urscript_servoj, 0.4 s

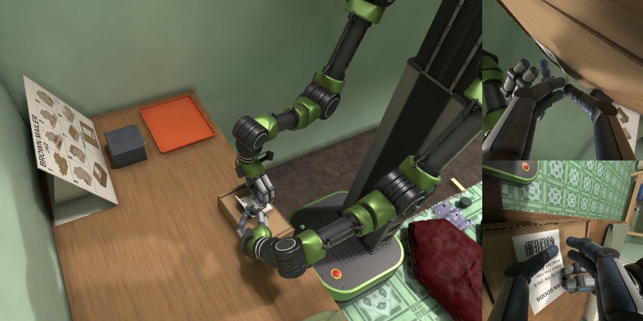R joints -17 17 93 -2 -109 -86, 521 3 101, -14 60 -79, -17 77 61, 12, tips 0 -15 145, 12 14 147, -12 14 147. L joints 1 21 67 54 -73 -155, 581 23 99, -32 -90 -30, 83 -11 -54, 0, tips 0 10 145, 12 -4 146, -12 -4 146. Torso joints 652. Base. Camera 915 514 1019, -34 -56 -76, -88 46 5
servoj([-0.3045, 0.2884, 1.6177, -0.0381, -1.9105, -1.4973]) # right
rq_move(231) # right
set_thumb([0.000, -0.015, 0.145]) # right
set_index([0.012, 0.014, 0.147]) # right
set_middle([-0.012, 0.014, 0.147]) # right
servoj([0.0211, 0.3678, 1.1627, 0.9349, -1.2655, -2.6977]) # left
rq_move(255) # left
set_thumb([0.000, 0.010, 0.145]) # left
set_index([0.012, -0.004, 0.146]) # left
set_middle([-0.012, -0.004, 0.146]) # left
set_torso([0.652])
set_base([0.000, 0.000, 0.0000])

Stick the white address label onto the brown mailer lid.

servoj([-0.3111, 0.2829, 1.5835, -0.0364, -1.8708, -1.4884]) # right
rq_move(232) # right
set_index([0.012, 0.015, 0.147]) # right
set_thumb([0.000, 0.006, 0.143]) # left
set_index([0.012, -0.001, 0.145]) # left
set_middle([-0.012, -0.001, 0.145]) # left
set_base([0.000, 0.000, -0.0004])
